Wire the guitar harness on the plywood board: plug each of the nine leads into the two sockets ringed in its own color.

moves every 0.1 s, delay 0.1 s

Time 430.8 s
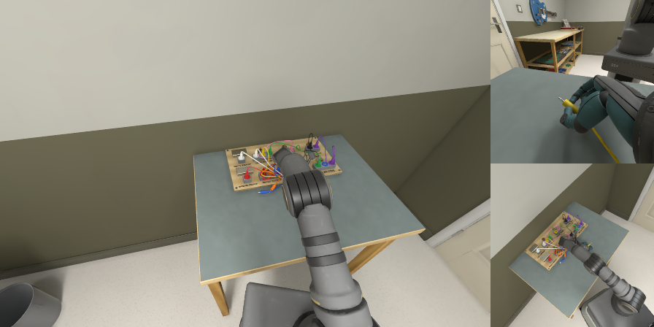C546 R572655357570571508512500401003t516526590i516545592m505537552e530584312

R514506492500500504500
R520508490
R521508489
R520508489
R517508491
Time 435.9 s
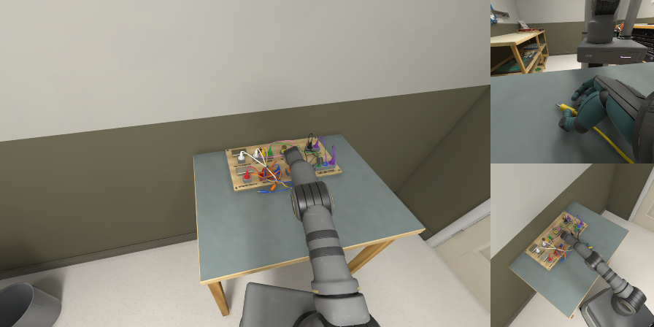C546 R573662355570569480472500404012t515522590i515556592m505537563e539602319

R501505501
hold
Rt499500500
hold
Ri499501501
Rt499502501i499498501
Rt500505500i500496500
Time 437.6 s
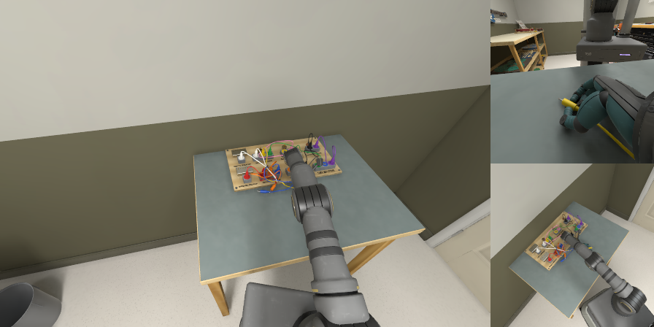C546 R573664355569569478470500404004t515526590i516549591m505537562e540605319

Ri501492496m500500497
Rt500510496
R501501500
R501499500m500500498
R501495501m500500498
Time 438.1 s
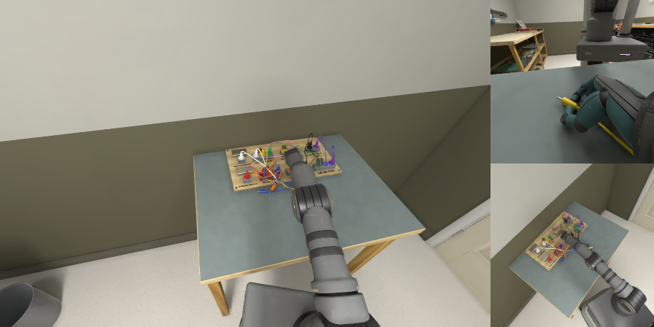C546 R573664355569569479470500404002t516528589i516548590m505538558e540605319

R501490501
R501485500t500505498i501495497m500500498
R501481500t501503499i501496498m500500498
R500479500t501502500i501497499m500500498
R500485500m500500498
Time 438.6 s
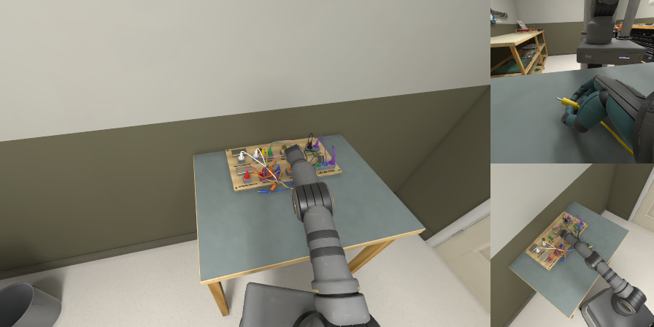C546 R573660355569569479471500404002t515528589i515548591m505538555e539602319

R501492500t500503499m500500498
Rt500505499i500495498
hold
hold
hold
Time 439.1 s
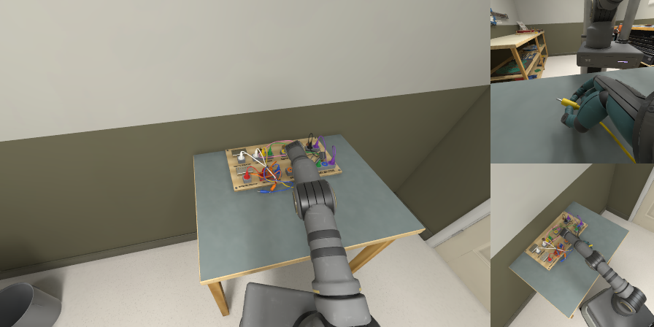C546 R573656355569569479471500404002t515528590i515548591m505538553e539600318

R497491503502500500500
R493481508506501500500
R486465518515502500500
R481453527523504501500
R478449535531507502500
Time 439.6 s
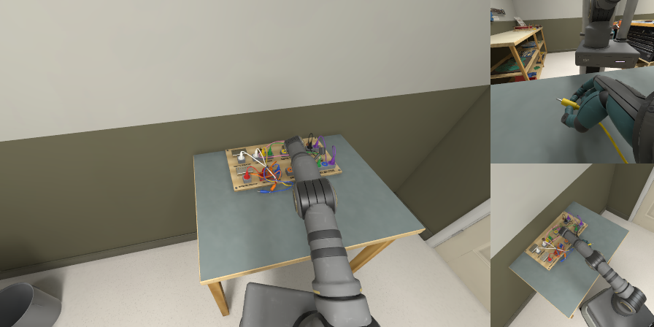C546 R571651358569570483470507405002t514528590i515548591m505538553e539596317

R478452540536510504500
R480462542538513506500
R483470542539515507500t501506498i501494497
R485479541538516509500t501507497i501493496
R487485541537518511500t502508497i502492496
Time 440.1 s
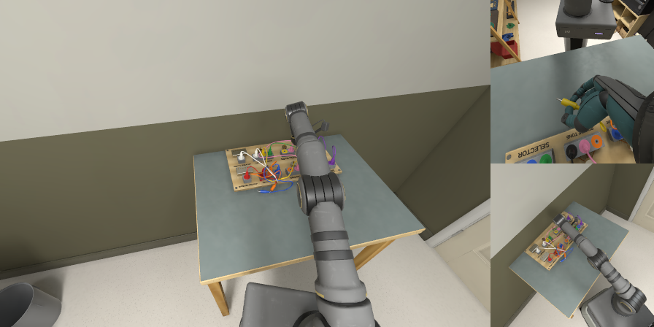C546 R561632376565575511454551427002t514528590i515548591m505538553e539588315

R487491540535519513500t502509496i502491495
R487495539534520515500t502510495i502490494e501477486
R488499537533520516500
R489503536533521518500
R490507536532521520500
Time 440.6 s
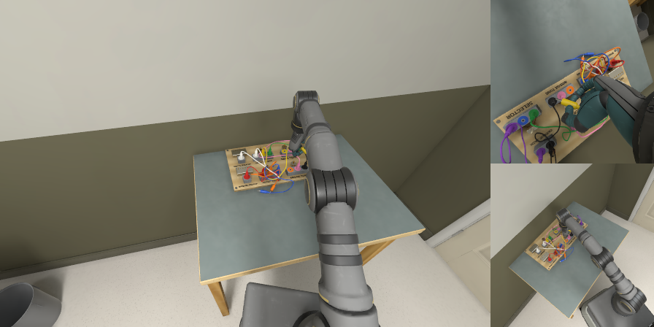C546 R555628395558574534429566477001t515529590i515548591m505538553e541579310

R490511537531520522500
R489515537530519523500
R489519538529519524500
R490524537527517524500
R492528534523515522500
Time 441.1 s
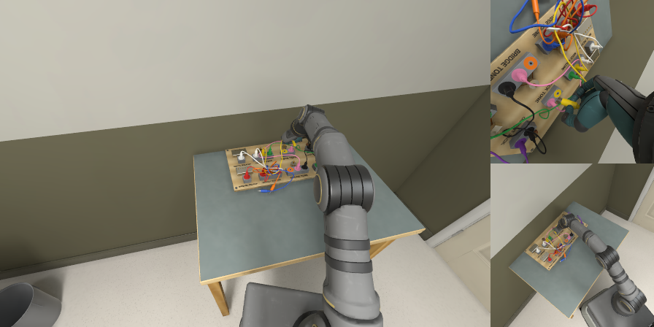C546 R550632412548571552412538528001t515529590i515548591m505538553e543573306

R495531527517511516500
R497532520510507510500
R498527512505503505500
R499519506t501509496i502491495
R500511502t501507497i502492496
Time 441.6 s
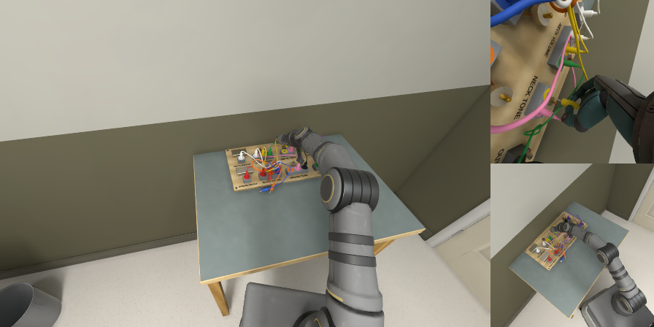C546 R547644424541568561413509548001t515529590i515548591m505538553e550581311

Rt500504499i500495498
hold
hold
Rt501505498i501494497
hold
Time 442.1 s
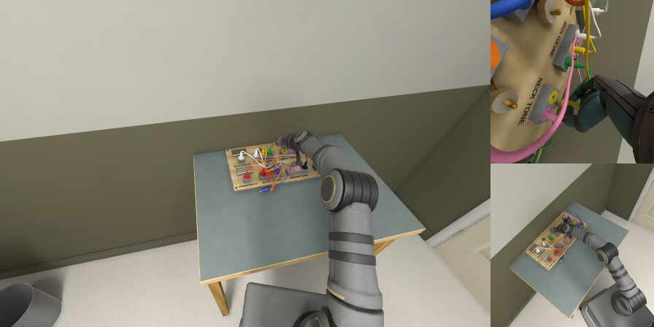C546 R546647425540568562413508548002t514529590i515548592m505538553e551583312

R500500500500502502500
R500501500500504505500
R500501500499505506500
R501502500499504506500
R500502500499503504500
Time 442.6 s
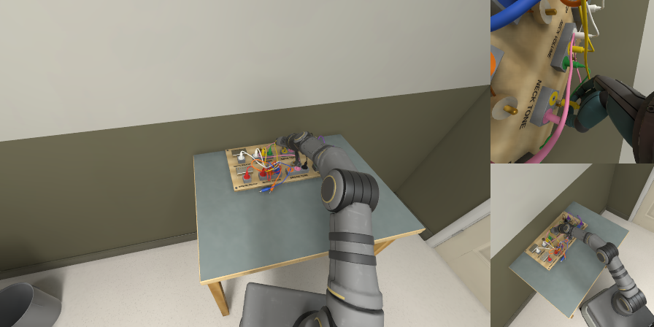C546 R546648425539570560415504552002t514529590i515548592m505538553e551583312

R501503500
R500503500
R501503500
R501503500
R501503500
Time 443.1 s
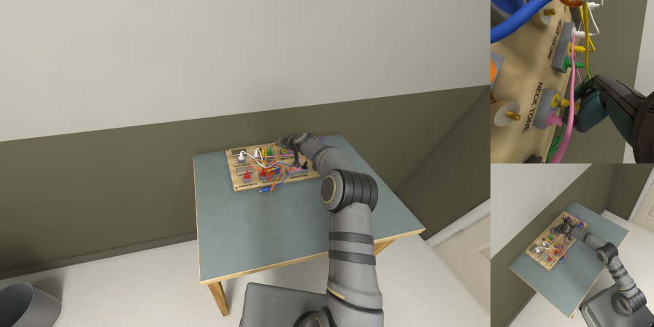C546 R546649424539571558415502553002t514529590i515548592m505538553e552584312

hold
Rt501506498i501493497
Rt502507497i502492496
Rt502508496i502491495
Rt502509496i502490494
Rt502510496i501489494
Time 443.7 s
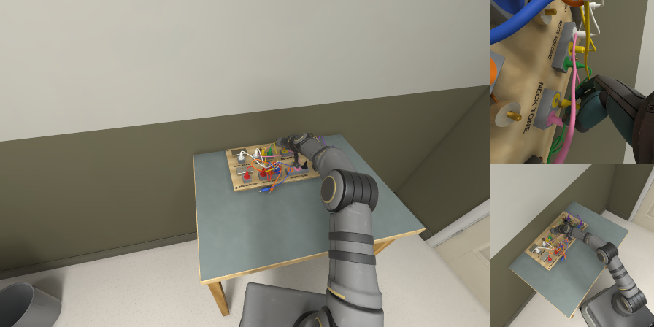C546 R546649425539571559415502553001t514529590i516548592m505538553e552584312

R501501500i502489494
R501498500t502511495
R501496500500501501500
R501496500503502502500
R501498500505504503500t502507497i502492496
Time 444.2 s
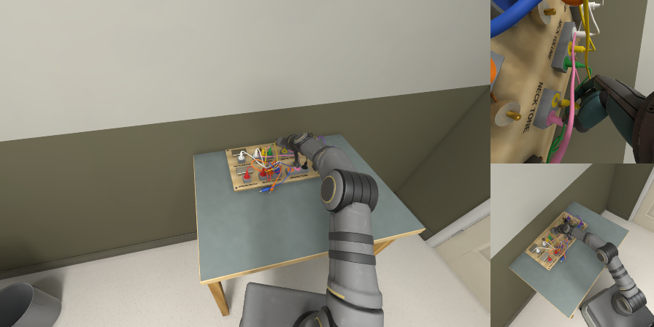C546 R546649424539571558416502554001t514529590i515548592m505538553e552584312

R501499500506506503500t501505498i501495497
R501500500506506503500
R500501500504504502500
R501502500
R500502500
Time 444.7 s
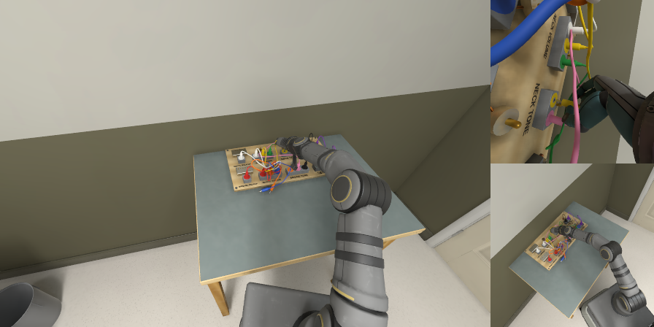C546 R546648425540568561420494559001t514529590i515549592m505538553e557584311

R501503500
R501503500
hold
R500501500
hold
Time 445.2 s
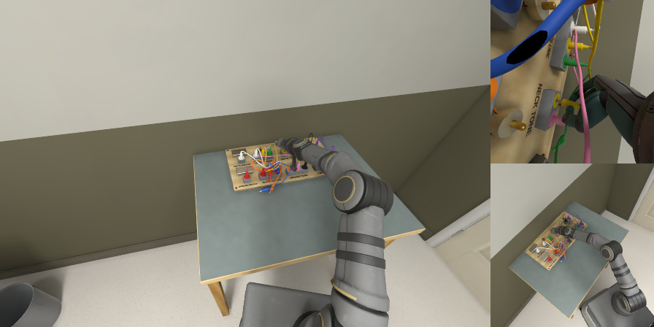C546 R546650425540568561420494559001t514529590i515549592m505538553e558585311

hold
R501501500i501493497
R501503500t502509496i502490495
R501505500500500499500t502511495i502489494
R501507499t503513494i503487492
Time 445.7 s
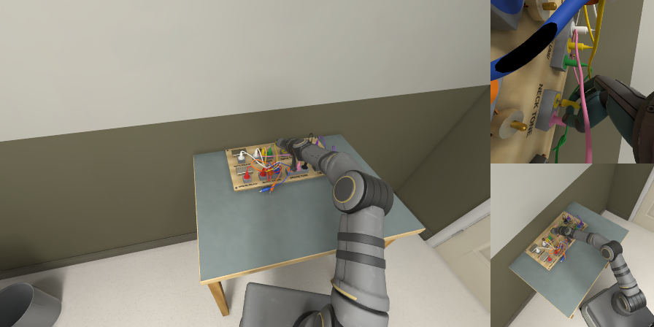C546 R546650425540568561420494559001t514529590i515549592m505538553e558585311

R501509499t503515492i503485490
R502510500t504517491i504483489
R502511500t504519489i504481487
R502512500t505520487i505480485
R502514499t505521486i505479484
